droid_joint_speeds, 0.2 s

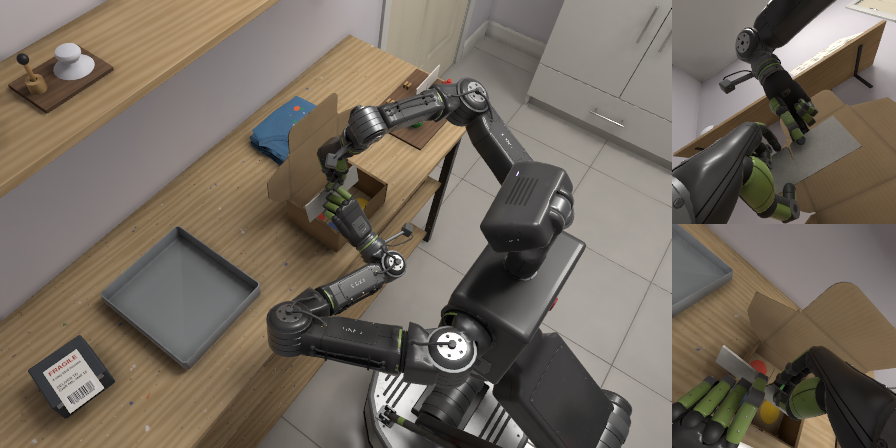R joints 115 14 -84 85 89 -98 71, 479 -3 989, -20 -3 -98, 98 -3 -20, 0, tips 15 39 124, 25 52 126, 5 51 125, -10 40 59, -21 39 53. L joints 86 28 -107 132 -38 -105 100, 478 38 962, 97 -12 -21, -22 -4 -98, 32, tips 15 -15 109, 16 -79 109, 6 -45 64, -10 -42 57, -22 -42 52. Torso joints 233. Base. Camera -9 693 2015, 33 -47 -82, -80 -61 3

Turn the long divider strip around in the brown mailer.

[0.00, 0.00, 0.00, 0.00, 0.00, 0.00, 0.00, 1.00, 0.000, 0.000, 0.000, 0.001, -0.005, -0.003, 0.000, 0.000, 0.000, 0.001, 0.002, -0.006, -0.002, 0.005, -0.003, 0.00, 0.00, 0.00, 0.00, 0.00, 0.00, 0.00, 0.62, -0.003, 0.022, 0.028, -0.001, -0.016, 0.028, 0.000, 0.000, 0.000, 0.000, 0.000, 0.000, 0.000, 0.000, 0.000, 0.000, 0.000, 0.000, 0.00]
